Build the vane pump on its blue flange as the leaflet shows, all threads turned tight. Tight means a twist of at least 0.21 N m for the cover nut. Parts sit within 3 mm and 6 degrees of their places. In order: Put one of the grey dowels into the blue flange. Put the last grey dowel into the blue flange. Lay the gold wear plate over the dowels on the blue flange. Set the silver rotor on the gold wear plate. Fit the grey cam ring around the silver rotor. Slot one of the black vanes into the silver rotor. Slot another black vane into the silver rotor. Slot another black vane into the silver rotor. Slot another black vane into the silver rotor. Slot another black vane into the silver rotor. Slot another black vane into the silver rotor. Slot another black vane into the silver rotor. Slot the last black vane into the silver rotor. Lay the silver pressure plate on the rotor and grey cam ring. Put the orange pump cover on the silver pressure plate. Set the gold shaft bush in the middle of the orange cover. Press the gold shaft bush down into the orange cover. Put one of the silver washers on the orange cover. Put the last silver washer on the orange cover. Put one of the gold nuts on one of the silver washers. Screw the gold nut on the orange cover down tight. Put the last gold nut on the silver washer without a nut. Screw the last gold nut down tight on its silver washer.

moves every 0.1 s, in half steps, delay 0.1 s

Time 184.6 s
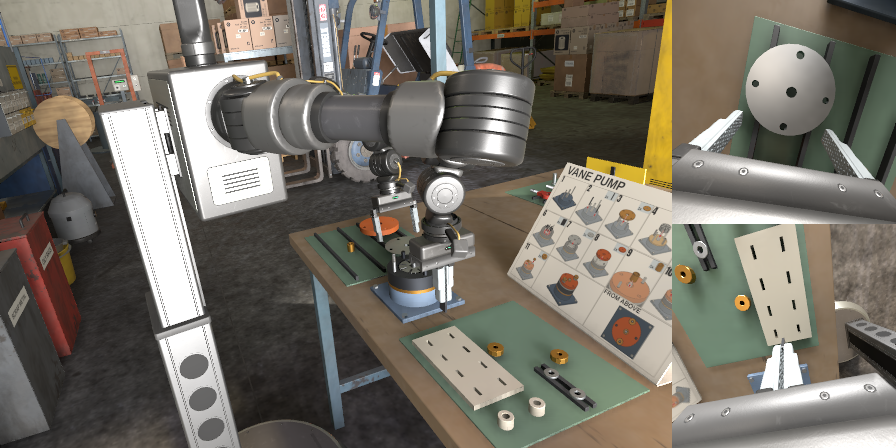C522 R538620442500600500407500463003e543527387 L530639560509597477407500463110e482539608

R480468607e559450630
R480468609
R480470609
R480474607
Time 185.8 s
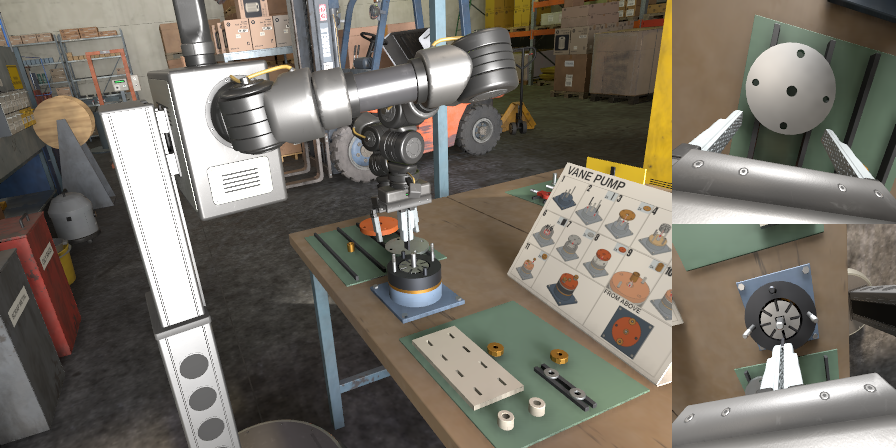C522 R529614495500600500407500463003e559521449 L530639560509597477407500463110e482539608

R500508500
hold
R498500500
hold
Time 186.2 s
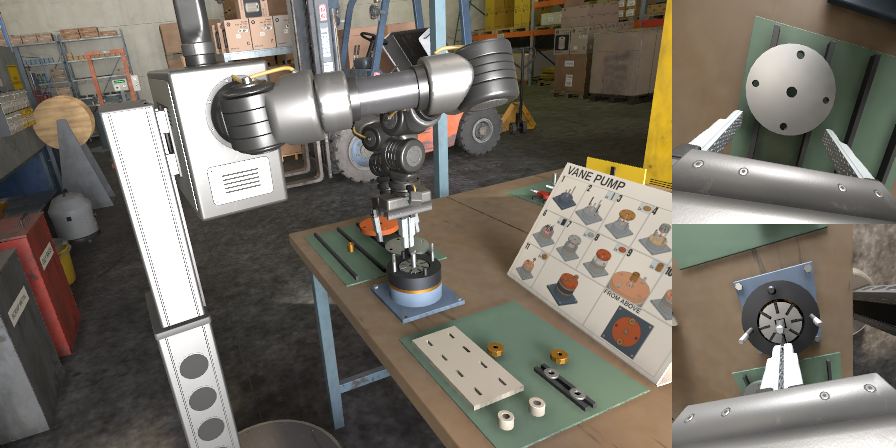C522 R529616495500600500407500463003e559521449 L530639560509597477407500463110e482539608

R500504500
R500510500
R498514500
R498516500
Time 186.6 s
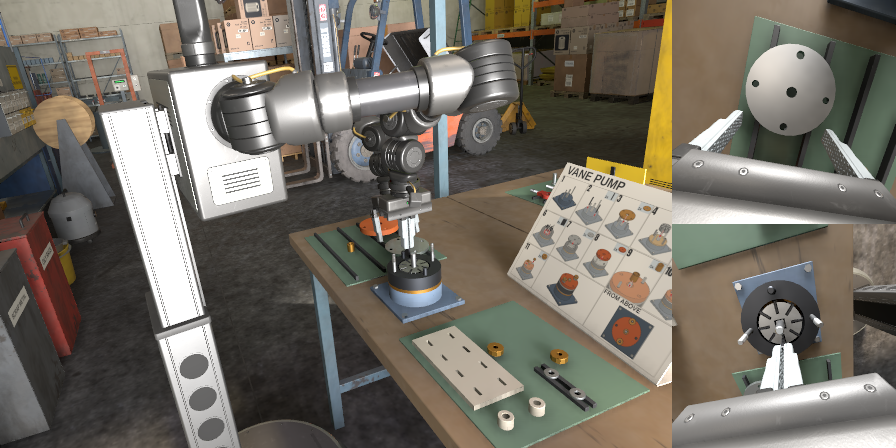C522 R529618495500600500407500463003e559523449 L530639560509597477407500463110e482539608

R500514500
R500512500
R500508500
R500504500
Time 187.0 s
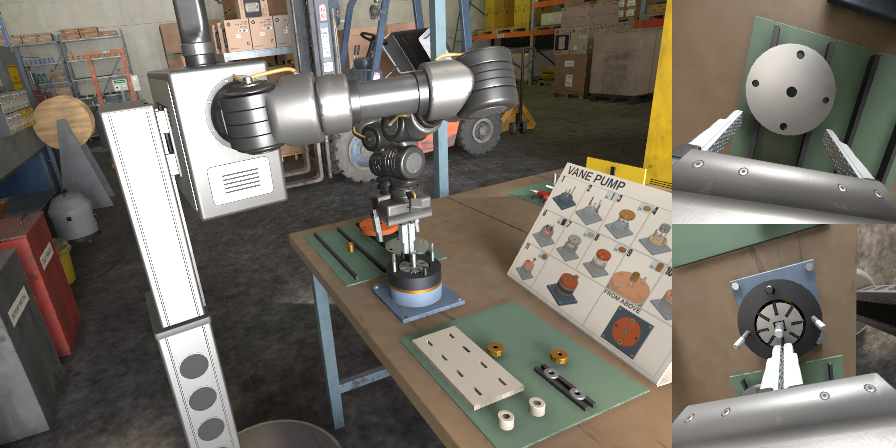C522 R529620495500600500407500463003e559525449 L530639560509597477407500463110e482539608

hold
R500500500
hold
R500502500
R500510500
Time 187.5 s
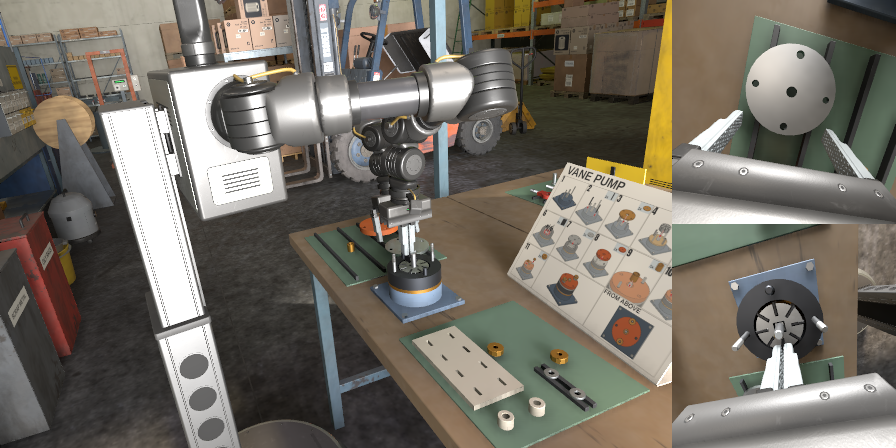C522 R529621495500600500407500463003e559525449 L530639560509597477407500463110e482539608

R500518500
R500524500
R498522500
R498514500
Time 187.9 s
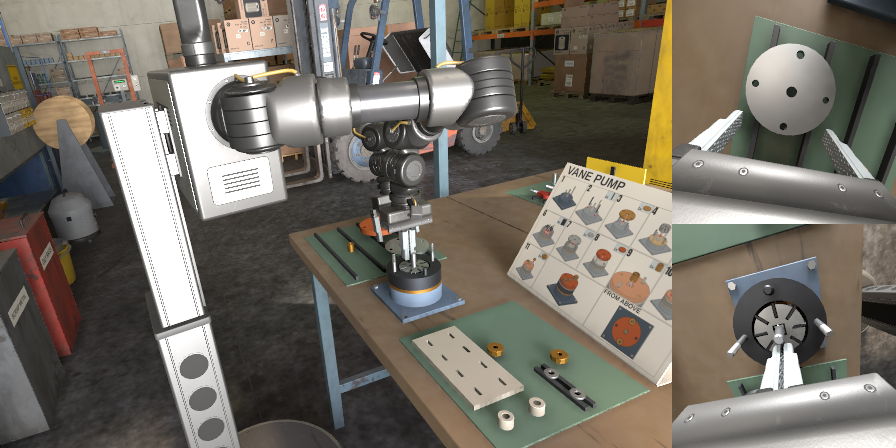C522 R529625495500600500407500463003e559529450 L530639560509597477407500463110e482539608

R500506500500500500511
hold
hold
hold
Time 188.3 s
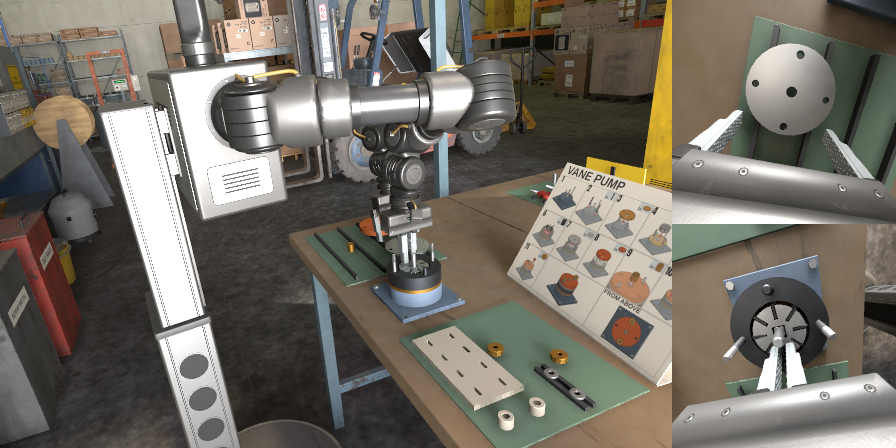C522 R529626495500600500407500463014e559530450 L530639560509597477407500463110e482539608

hold
hold
R498484500
R500468502
R502458510502500500500
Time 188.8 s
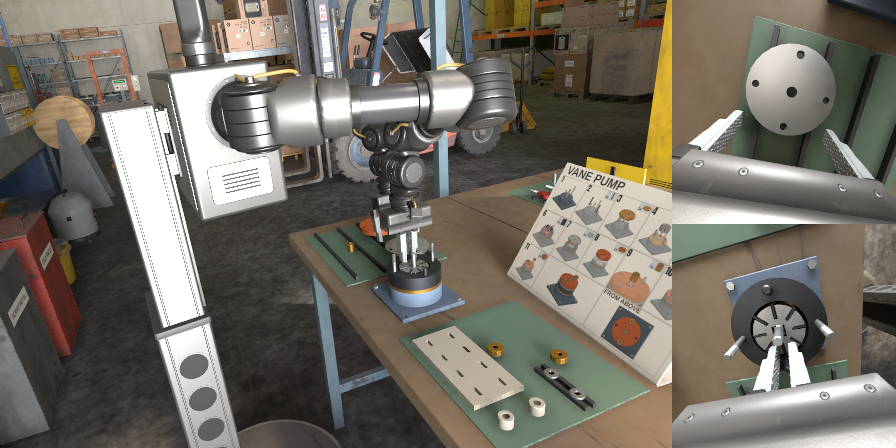C522 R529624495500600500407500463014e559529450 L530639560509597477407500463110e482539608

R505460524506500502540e500464498
R512478555510500504540
R521500585514500505540
R524520603514500507540
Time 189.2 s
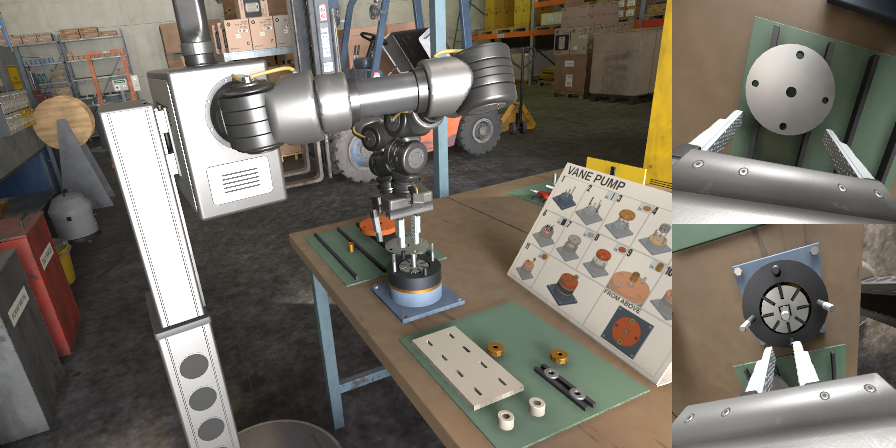C522 R531618502498600505407500463033e559523450 L530639560509597477407500463110e482539608

R524530609514500507540
R524540607514500505540
R524548605514500505540
R520558595514502505500e484552551
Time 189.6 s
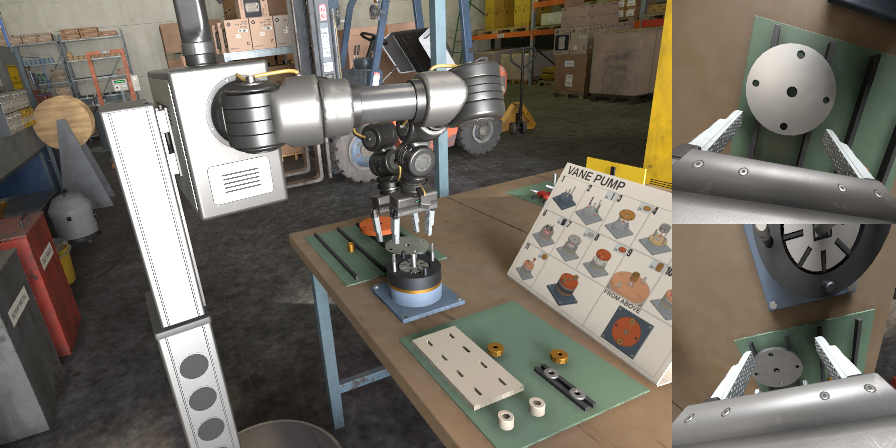C522 R536625524494599514407500463091e557530460 L530639560509597477407500463110e482539608

R517564581514502505500e484550539
R512560551512500502500
R507546524508500500500
R502524506
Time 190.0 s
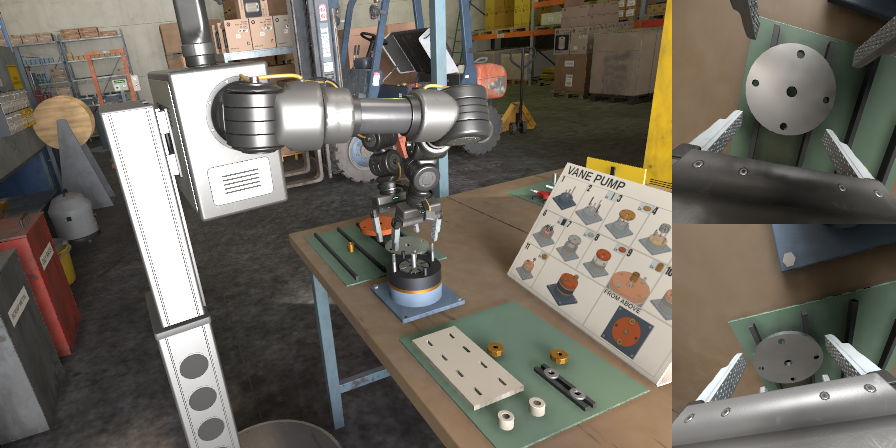C522 R539637538491597522407499463109e554540468 L530639560509597477407500463110e482539608

hold
hold
R500500500
hold
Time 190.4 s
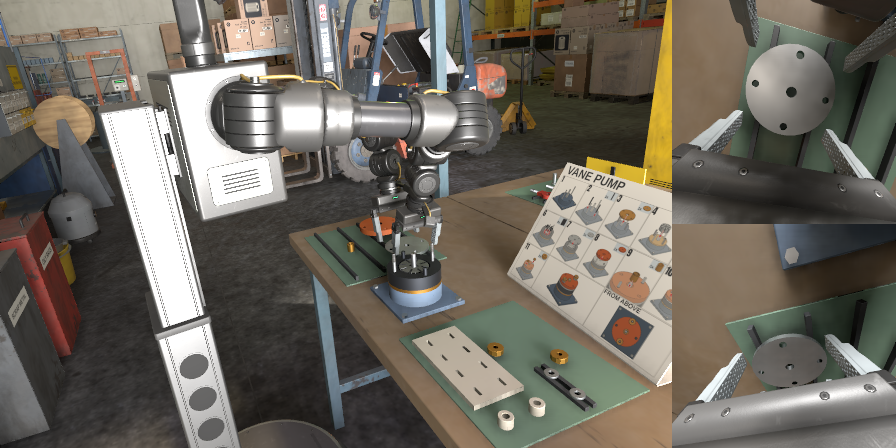C522 R539639538491597523407500463109e554543468 L530639560509597477407500463110e482539608

R500506502 L500504498
R498512504 L500512496
R496518506 L500518494
R498522504 L500522496
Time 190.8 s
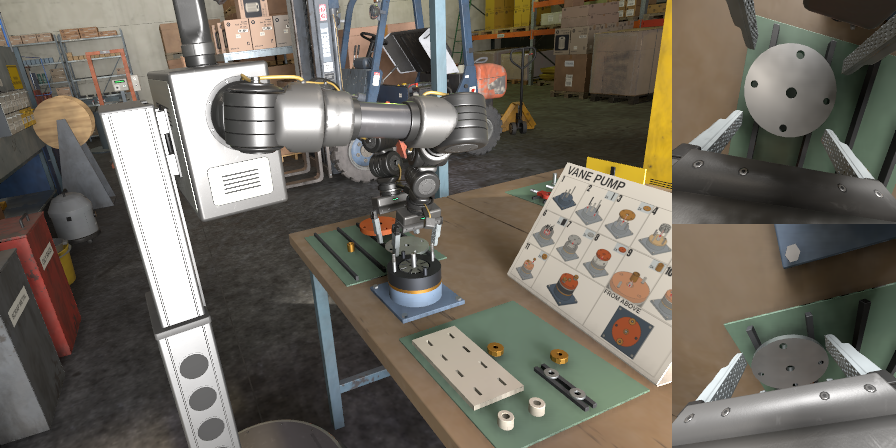C522 R539641539491597523407500463109e553544469 L530641559509597477407500463110e482541608

R498520504 L502516496
R498510508 L504510492
R493502514 L505502486
R491498516 L505500482
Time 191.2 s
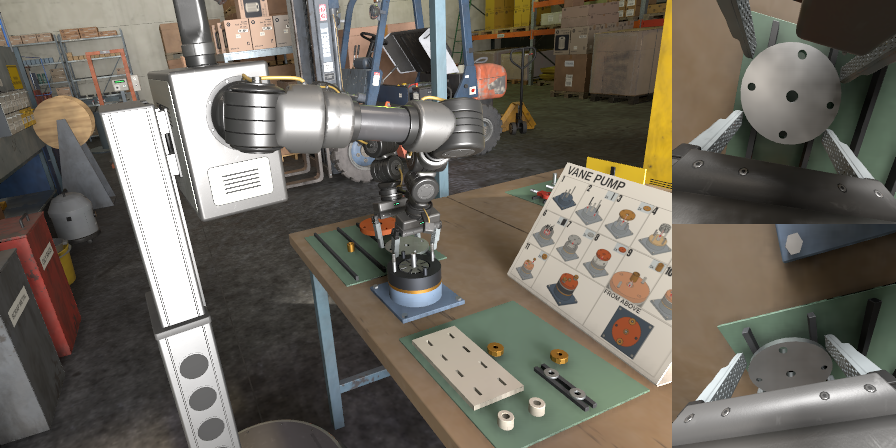C522 R538643540491597523407500463109e553546471 L531643558509597477407500463110e483542606

R491498520 L507498480
R491498524 L509498474
R489498528 L511498472
hold
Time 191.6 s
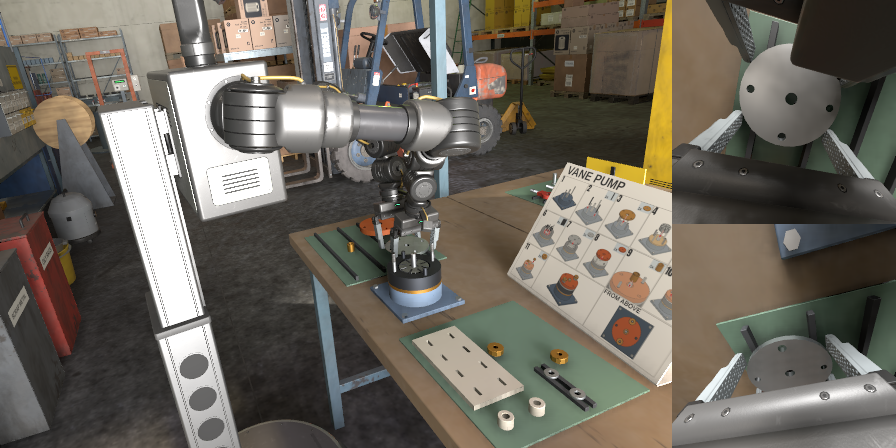C522 R538643540492598520407500463110e552546473 L531643558508598480407500462110e484542604

hold
R489492528 L511492472
R489484528 L511484472
R489468526 L509468472
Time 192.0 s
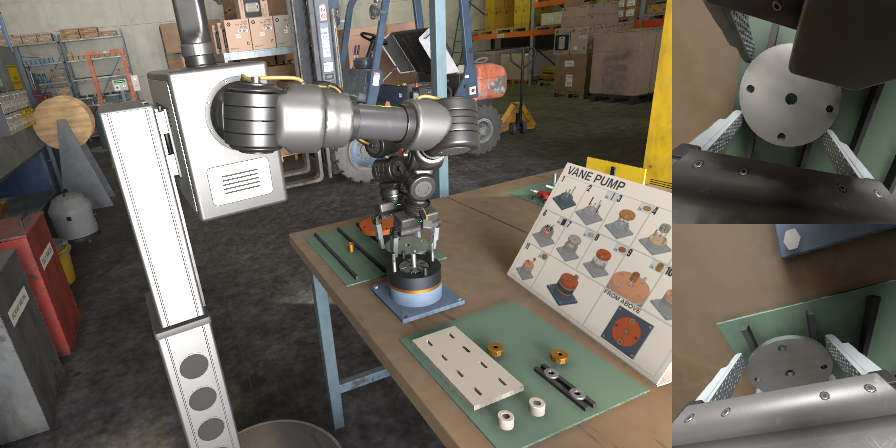C522 R538643541493598519407500464110e551546474 L531643558508598481407500462110e484542604

R487450522 L507452468
R485434513 L506434458
R484424501e515454473 L506426448e508456498
R487424485e520450459 L509424432e508452488
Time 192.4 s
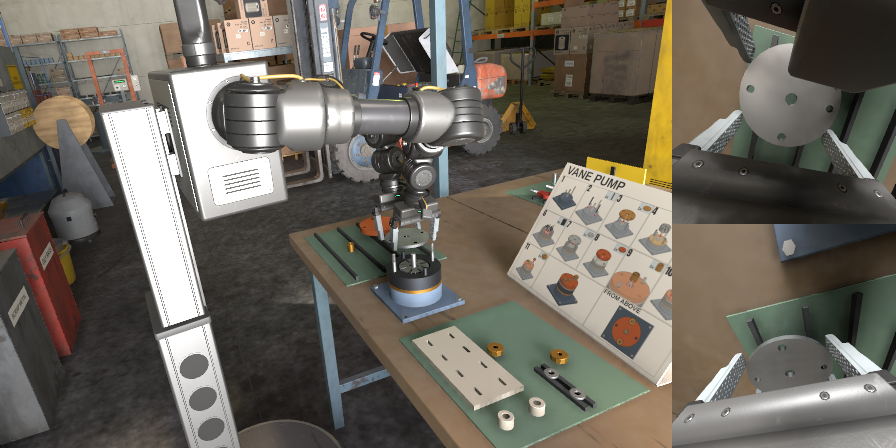C522 R538635539493598519407500464110e553541473 L531635557508598481407500462110e484537605

R485428473e520454445 L507428418
R486436459e521464437 L506432406
R484442451510498504500e517468429 L506438398
R482452447e515476425 L504448394
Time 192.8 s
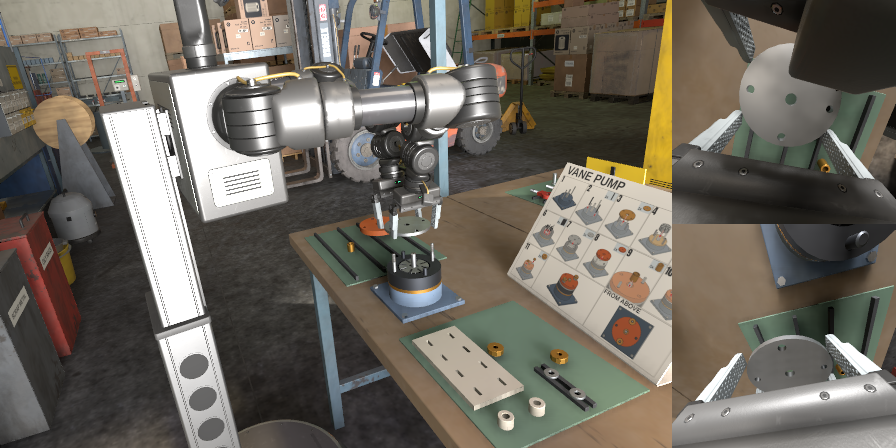C522 R538622529493598519407501464110e557531463 L530623546508598482407500462110e487528601

R482454445e511474420 L504452392
R480466441 L502464388
R482466441 L506464388
R482472439 L505470384
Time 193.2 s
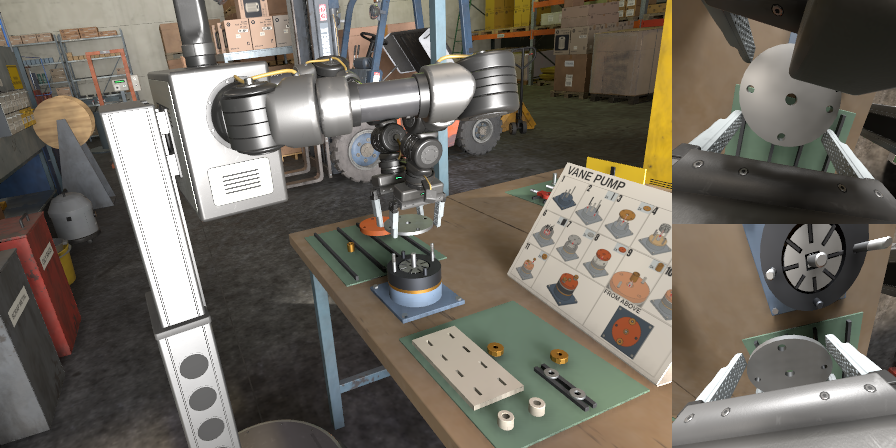C522 R537615510493598519407500464110e559525443 L529615528507598482407500462110e493524588

R482476439 L505474386
R480480437 L505476384
R480484439 L505480384
R482490443e485500417 L504484390
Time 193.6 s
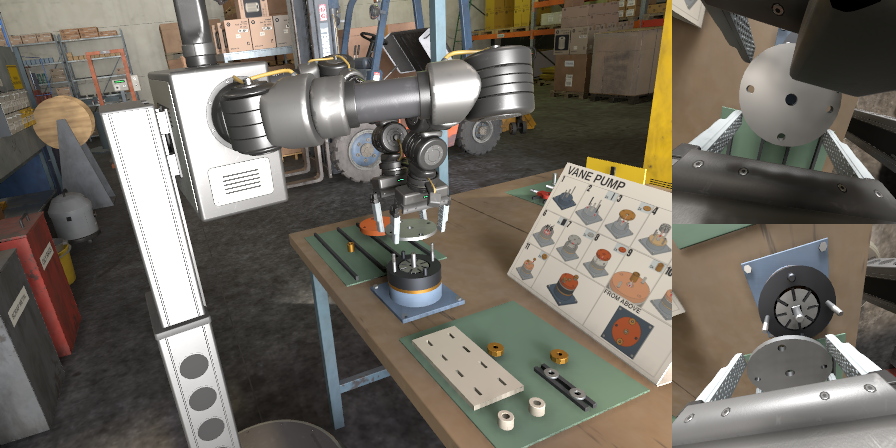C522 R536612495493598519407501464110e559523430 L529612513507598482407500463110e496523578

R482496451e485502421 L504488398
R483500467 L505494414
R483504483 L507500430
R484508501 L506504446
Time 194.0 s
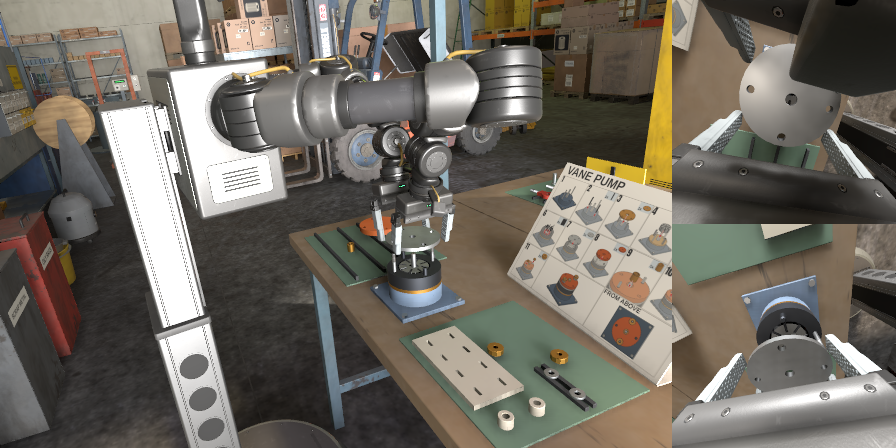C522 R535612482493598519407501465110e556523415 L528612499507598482407500463110e498523565

R485506515 L508502460
L509498468
hold
L507492470488500494500
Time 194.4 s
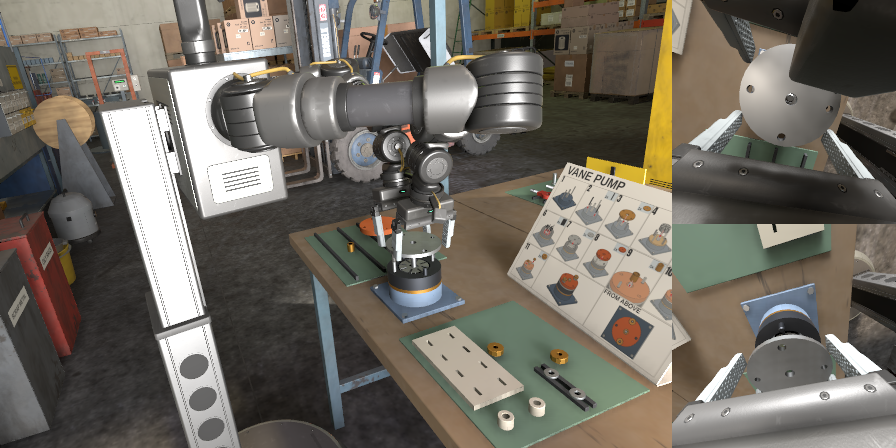C522 R535614480493598519406500465110e555525412 L528614497507598482407499463110e498525562

L507492470
hold
R487494526
R485498525510494504500 L507496470486500493500
R485502523508494504500 L505500470486498493500
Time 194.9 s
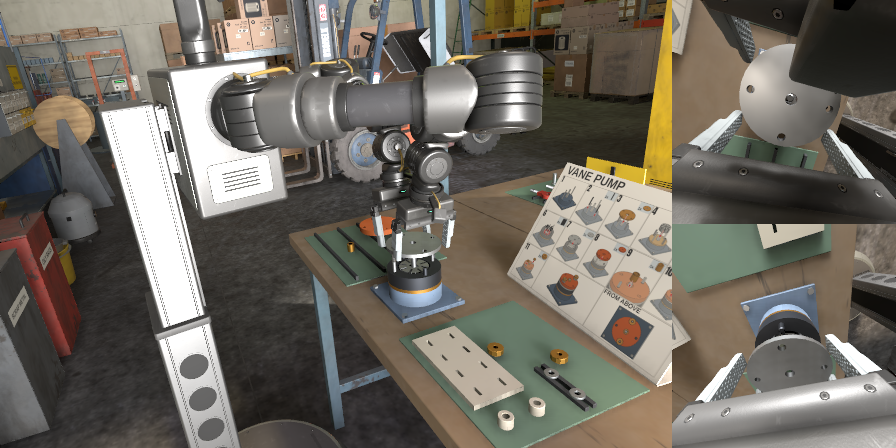C522 R535614480493598519407501464110e555525412 L528614497507598482407500462110e498525562

R483506523 L505504470
R485510525 L507506470488500494500
R487518526 L509514472
R487526526 L509522472
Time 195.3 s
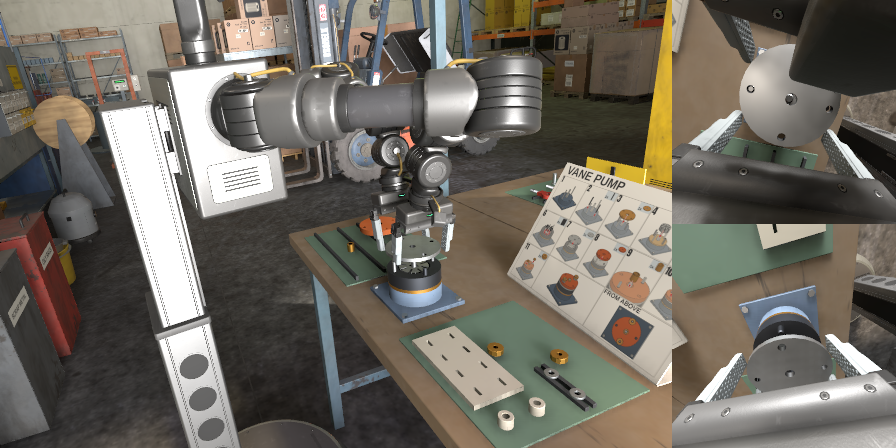C522 R535617479493598518407500463110e555526413 L527617497507598481408499461110e498528563

R487532524 L509530472
R487532520 L507530474
R489530516 L505528478
R489526514 L503524484
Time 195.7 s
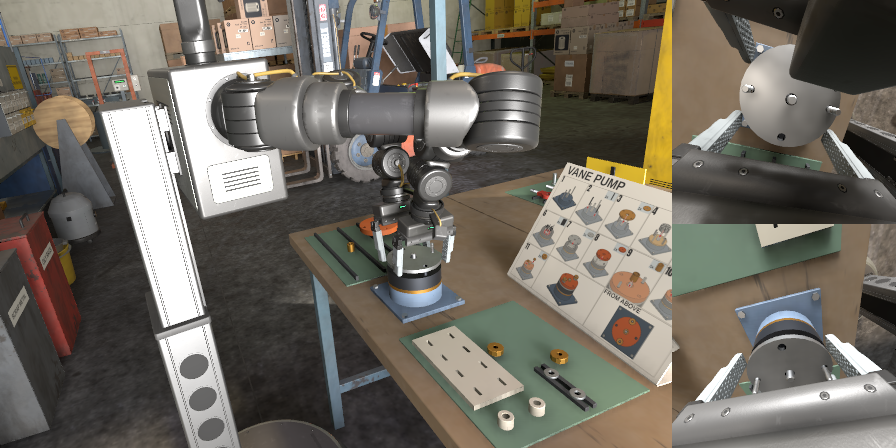C522 R535624479493598518407500463110e555531413 L528624497508598480408499461110e498533562

R491516514 L503514486
hold
hold
R498502498 L498498500
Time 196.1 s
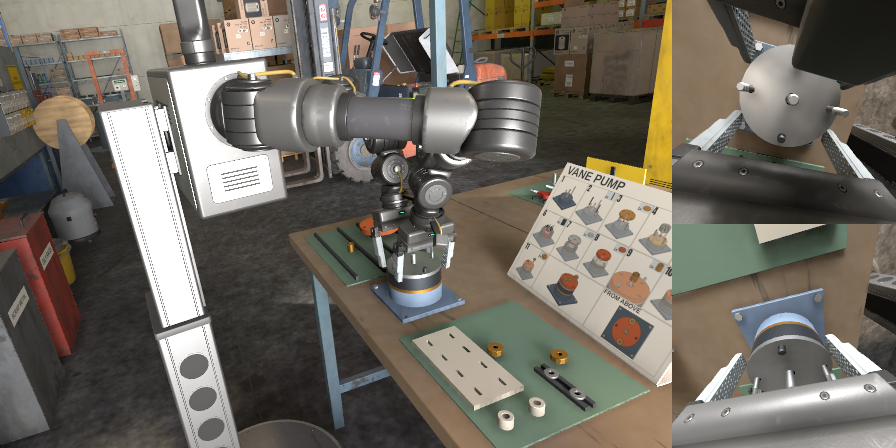C522 R535627479493598520407500463110e555534412 L527627497509597479408500461110e498536563

R503502486 L494498512
R503502482 L491498514
hold
R500498498
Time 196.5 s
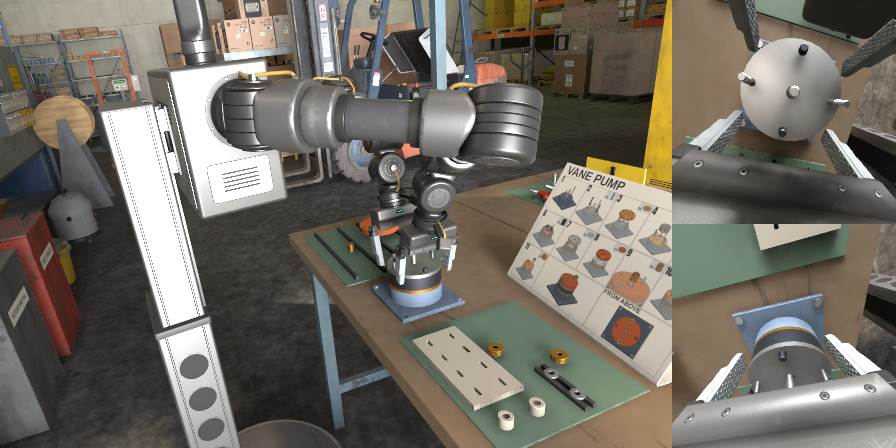C522 R535627477491597522407500462109e553535408 L526627498510597476408500462110e497536567

hold
hold
R500484500 L500486500
R498464502 L498474502
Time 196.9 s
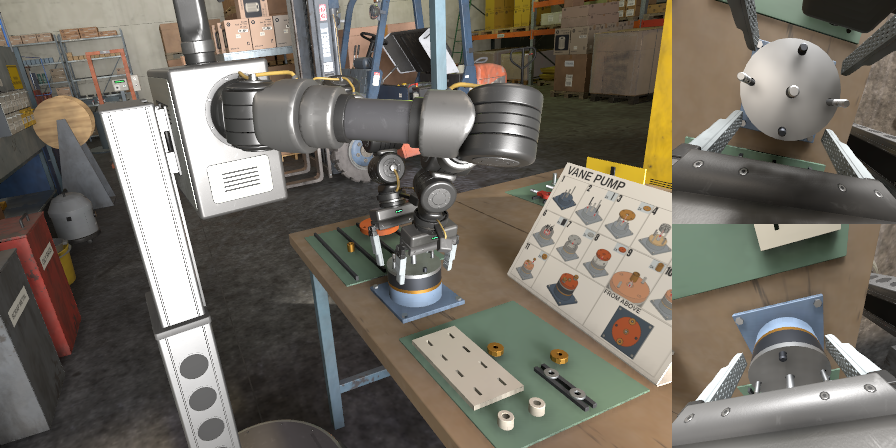C522 R535627477491597522408500462109e553535407 L526626498510597476408500462110e497536568

R495436514 L497472516
R495420532 L494480538
R491426564 L491490568
R488446592e526460597 L488498594
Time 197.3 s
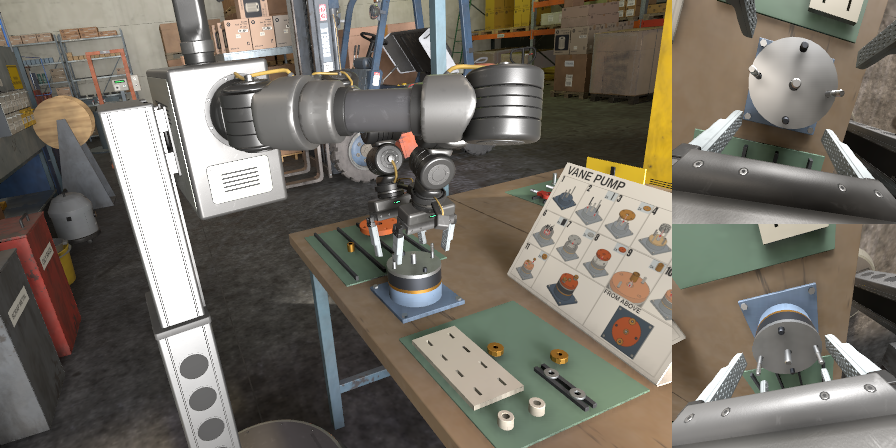C522 R535614481491597522407500462109e554528409 L526622503510597476408500462110e497533571

R486472610e527474615 L486504608
R485488616e519490625 L486508612
R483504613e513500621 L486510610
R484512611502502500500 L486510610502502500500
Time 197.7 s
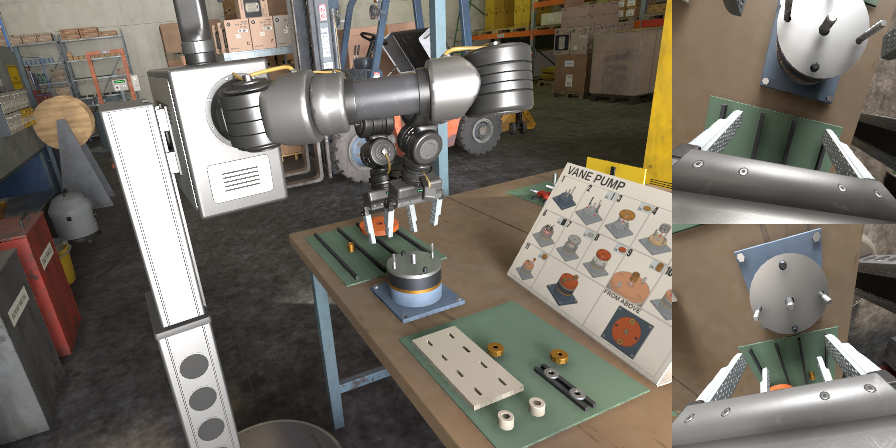C522 R532609506491597521408500462109e559523437 L523623527510597476408500462110e490533595

R486518612 L486510610
R484526611 L484514609e455496578
R486528612 L486514612500500502500e451496576
R486530610 L486514612e449492570
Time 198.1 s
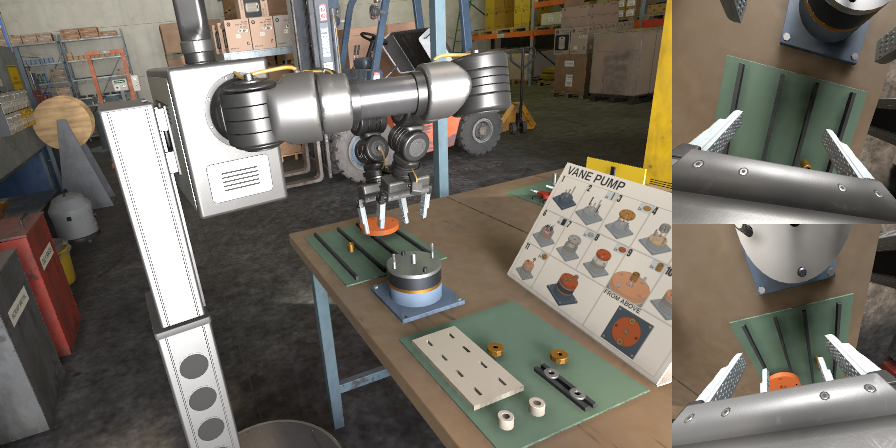C522 R529614528491597522407500463109e557527460 L520625549510597477407500462110e481532611

R486532608 L486514608e449498564
R486536608 L486514608e448500560
R486542604 L484518607e446502556
R488540606 L486516610
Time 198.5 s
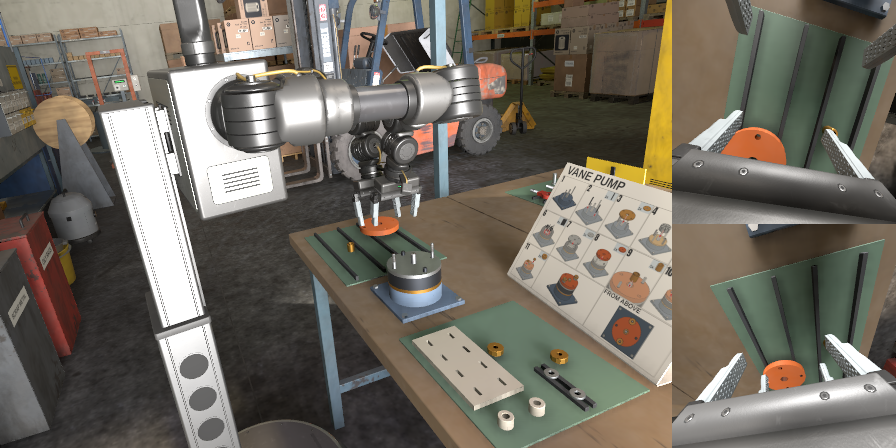C522 R526620548491597522407500463109e553531476 L517628569509597476407500463110e473532621

R486546604 L486520610
R488546604 L486522608
R488548596 L488524598502502500500
R491548586 L489524586
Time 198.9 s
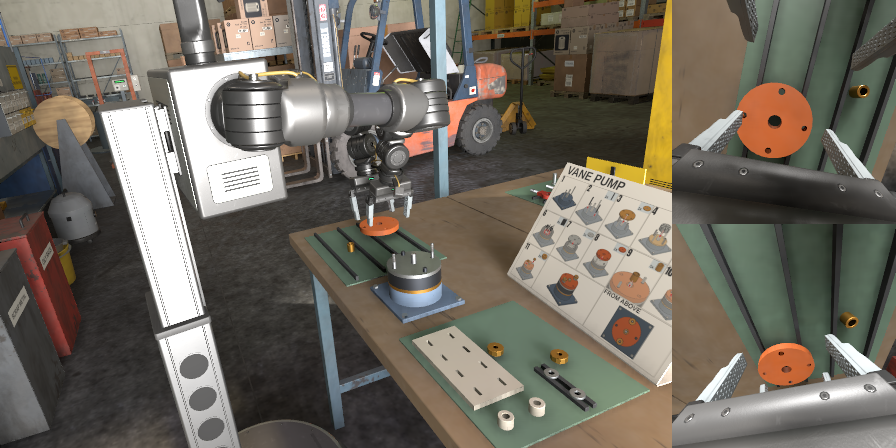C522 R523630571491597522407499463109e538540500 L514633593509597476407500463110e460533632

R494540558502502500500 L492522556
R499532530 L497520530
R502520508 L500514508
hold
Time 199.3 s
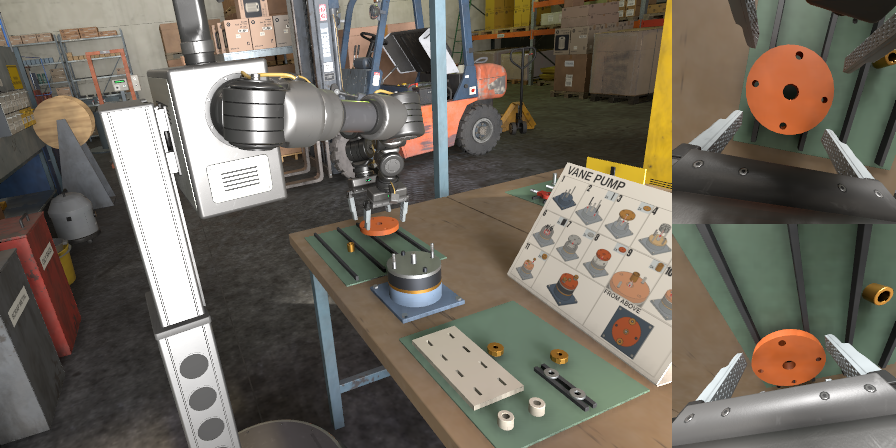C522 R522637579491597522407499463109e530544507 L513637601509597477407500463110e458534633

hold
hold
hold
R498510502 L500510496
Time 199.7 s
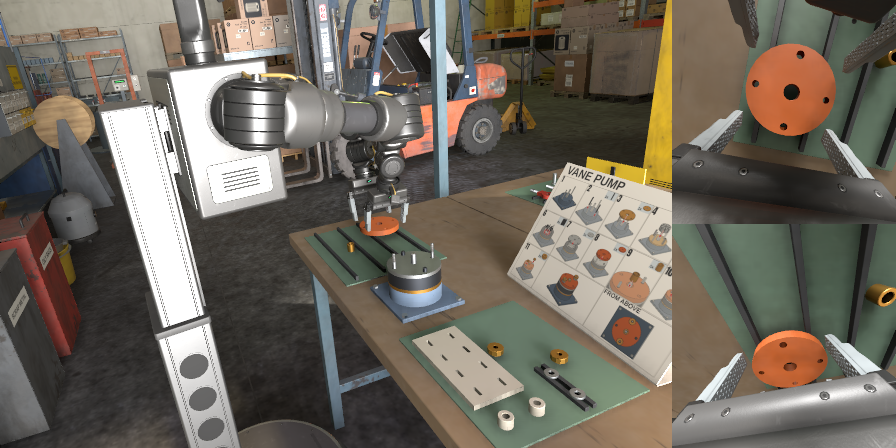C522 R522637579491597523407500463109e530545507 L513637601509597477407500463110e458535633

R498522504 L500520494e506510494
R498528504 L500528494e506510492
R500526502 L500526498e510516492
R498516506 L502516494
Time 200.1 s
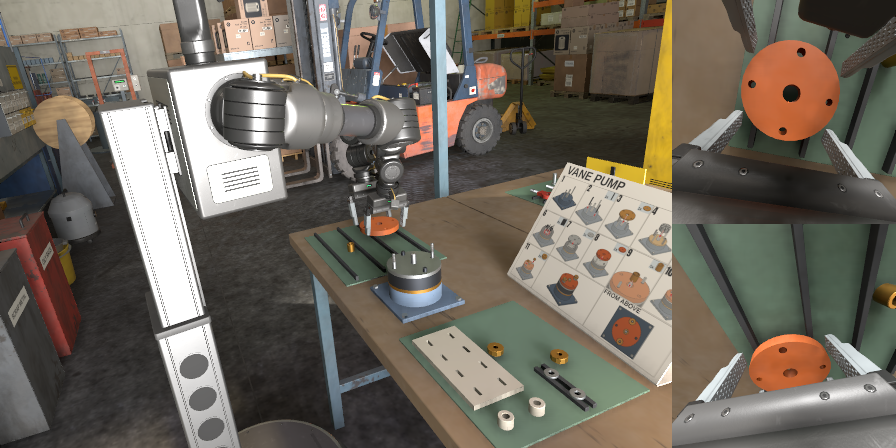C522 R522641580491597523407500464109e528547508 L513641600509597477407500463110e459537632

R494508510 L502506488
R493500516 L507500482
R493500516 L507500482
R491498520 L509500478
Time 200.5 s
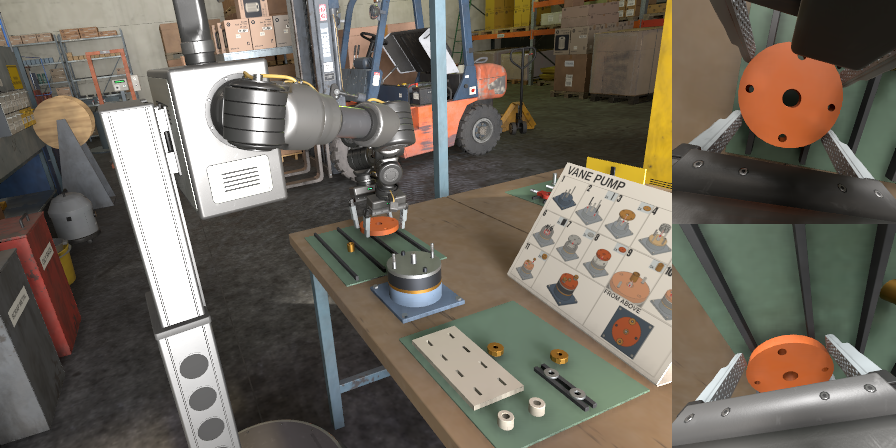C522 R521643581491597522407500463110e525549510 L514643599509597478407500463110e460538631

R489498526 L511500472
hold
L511500472
hold
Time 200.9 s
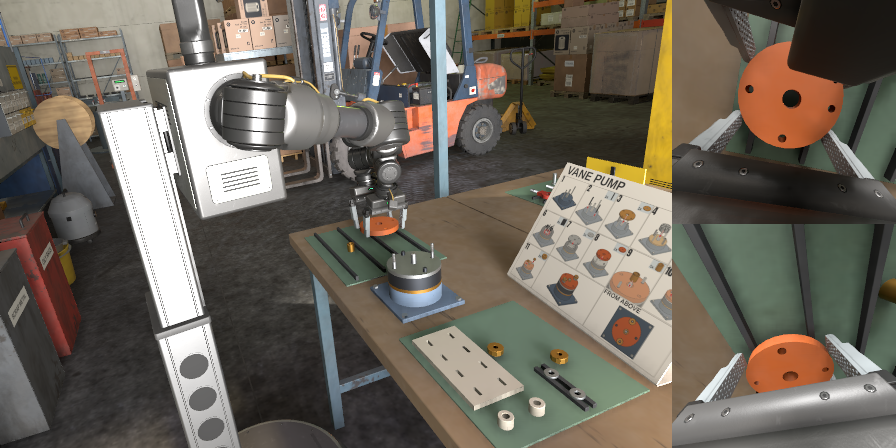C522 R521643582492598520407500464110e522549512 L514643599508598480407500462110e461538630

R489498526
hold
R489496526 L511496472
R489490526 L511490472
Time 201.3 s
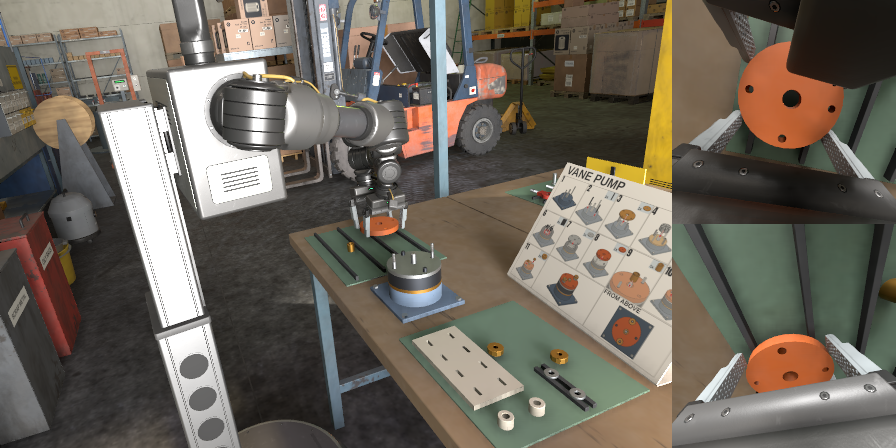C522 R521643582492598519407499463110e522549513 L514643599508598481407500462110e461538630

R489476524 L511478470
R489460518e520470491 L509462464
R490444506 L510446452
R490434490 L513436436
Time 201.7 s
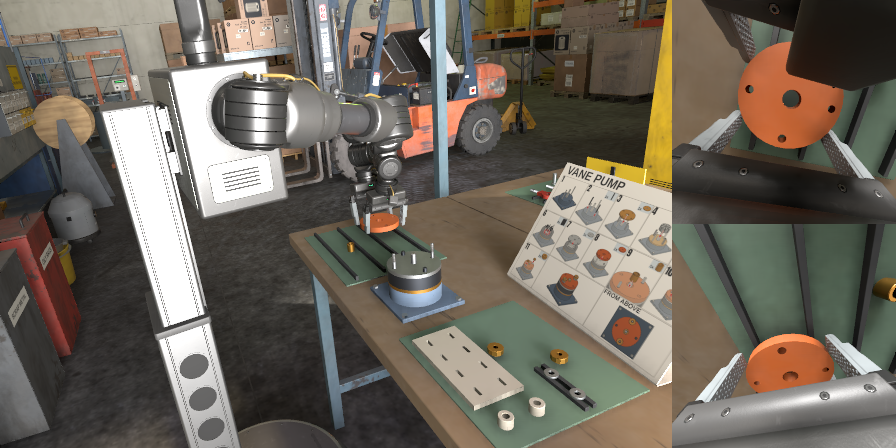C522 R521639581492598519407499463110e524546512 L514638599508598481408500462110e461536631

R495434474510500502500 L517436421
R498440460 L520440407e525472483
R498446450 L520448399e533472475
R498452446 L520452393
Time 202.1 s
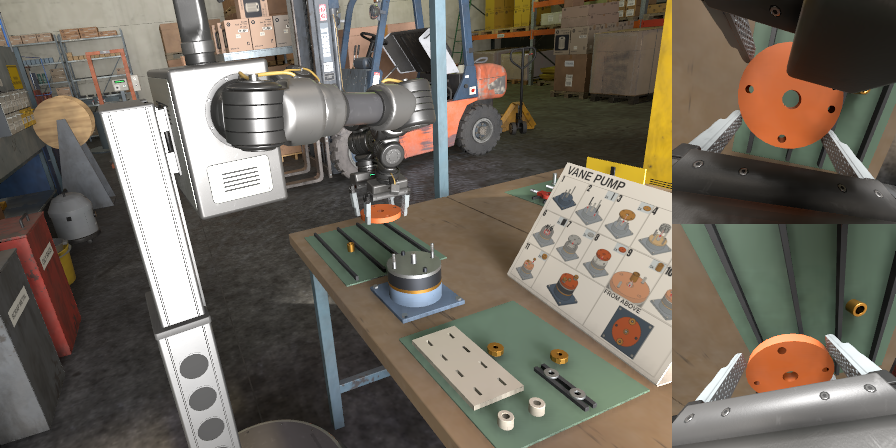C522 R523626569493598519407500464110e538536499 L516626586508598482408500462110e465528628

R496456444 L520458391
R496462442 L520462389
R498466442 L520466389
R498470440 L521468387
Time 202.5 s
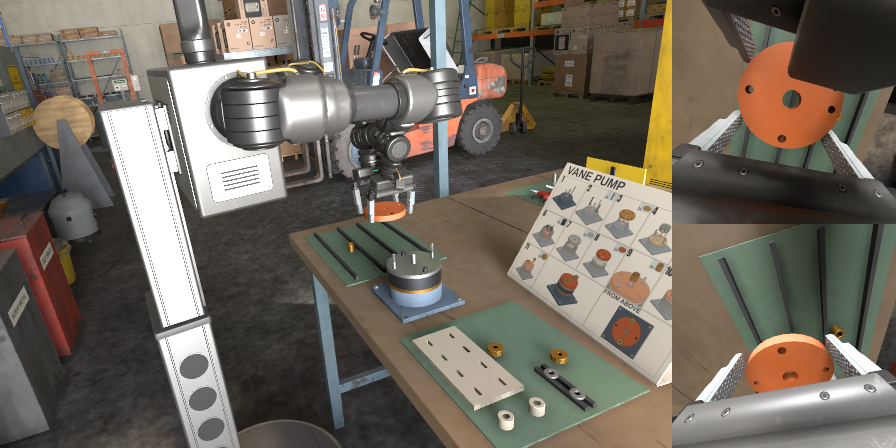C522 R525620553493598519407500464110e548532485 L518620570508598482407500462110e473525621

R498472438e535484425 L521470387
R499472436 L523472385
R499474436 L521474385
R497478436 L521476385e540498442
